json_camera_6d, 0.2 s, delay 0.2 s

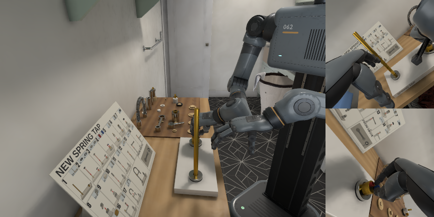R 153 112 887, -11 63 77, -97 -25 7, 0, tips 16 35 123, 24 56 125, 6 44 68, -13 41 60. L 224 119 623, -20 86 47, 95 28 -11, 96, tips 17 13 122, 29 -106 123, 6 -107 125, -18 -107 121. Base. Camera 570, -6 -90 -42
{"right": {"position": [0.153, 0.112, 0.887], "rotation": [-0.237, 0.733, -0.637, -0.965, -0.253, 0.068], "gripper": 0.000, "thumb": [0.016, 0.035, 0.123], "index": [0.024, 0.056, 0.125], "middle": [0.006, 0.044, 0.068], "ring": [-0.013, 0.041, 0.060]}, "left": {"position": [0.224, 0.119, 0.623], "rotation": [0.227, -0.422, 0.878, 0.953, 0.280, -0.112], "gripper": 0.096, "thumb": [0.017, 0.013, 0.122], "index": [0.029, -0.106, 0.123], "middle": [0.006, -0.107, 0.125], "ring": [-0.018, -0.107, 0.121]}, "base": [0.000, 0.000, 0.000]}

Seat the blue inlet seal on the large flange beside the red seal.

{"right": {"position": [0.152, 0.113, 0.888], "rotation": [-0.237, 0.734, -0.637, -0.965, -0.252, 0.068], "gripper": 0.000, "thumb": [0.018, 0.041, 0.122], "index": [0.023, 0.050, 0.123], "middle": [0.006, 0.044, 0.066], "ring": [-0.013, 0.042, 0.059]}, "left": {"position": [0.224, 0.120, 0.623], "rotation": [0.227, -0.423, 0.877, 0.954, 0.280, -0.112], "gripper": 0.096, "thumb": [0.017, 0.013, 0.122], "index": [0.029, -0.106, 0.123], "middle": [0.006, -0.107, 0.125], "ring": [-0.018, -0.107, 0.121]}, "base": [0.000, 0.000, 0.000]}
